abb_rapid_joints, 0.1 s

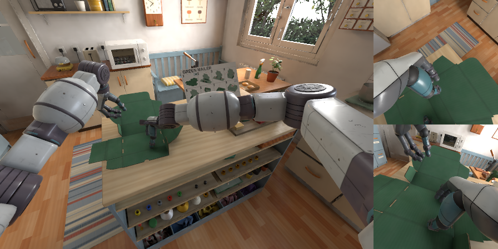R joints 108 40 -99 102 44 -51 88, 799 -32 25, 5 31 -95, 100 -2 4, 73, tips 22 10 153, 30 104 155, 7 103 154. L joints 92 16 -44 64 41 -99 119, 961 89 122, 21 -58 -79, -16 -81 56, 17, tips 22 -40 153, 30 -76 155, 5 -79 156. Torso joints 459. Base. Head -19 38. Camera 206 -29 550, 75 -26 -61, -33 -95 0
T_ROB_R: MoveAbsJ [107.6,39.5,-99.0,102.0,43.7,-50.6,87.7], vmax, fine, tool0;
T_ROB_R: g_MoveTo 72.6;
T_ROB_R: Set_thumb [21.7,10.4,153.3];
T_ROB_R: Set_index [29.9,104.1,154.8];
T_ROB_R: Set_middle [7.2,102.7,153.5];
T_ROB_L: MoveAbsJ [91.8,16.1,-44.5,64.5,41.4,-98.5,119.0], vmax, fine, tool0;
T_ROB_L: g_MoveTo 16.9;
T_ROB_L: Set_thumb [21.5,-40.2,153.4];
T_ROB_L: Set_index [29.6,-75.7,154.6];
T_ROB_L: Set_middle [5.2,-79.3,155.7];
Set_torso [458.6];
Set_base [0.0,0.0,0.0];
Set_head [-19.0,37.9];

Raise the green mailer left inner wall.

T_ROB_R: MoveAbsJ [106.1,39.2,-99.1,101.6,40.5,-50.4,89.7], vmax, fine, tool0;
T_ROB_R: g_MoveTo 71.8;
T_ROB_R: Set_thumb [21.8,12.0,153.7];
T_ROB_R: Set_index [29.8,103.7,154.8];
T_ROB_R: Set_middle [6.0,104.0,154.6];
T_ROB_L: MoveAbsJ [93.0,19.0,-46.9,66.7,40.9,-103.8,119.3], vmax, fine, tool0;
T_ROB_L: g_MoveTo 15.5;
T_ROB_L: Set_thumb [21.5,-39.9,153.0];
T_ROB_L: Set_index [29.7,-75.4,154.8];
T_ROB_L: Set_middle [6.1,-76.3,154.4];
Set_torso [457.1];
Set_base [-0.1,0.0,0.0];
Set_head [-18.9,37.9];
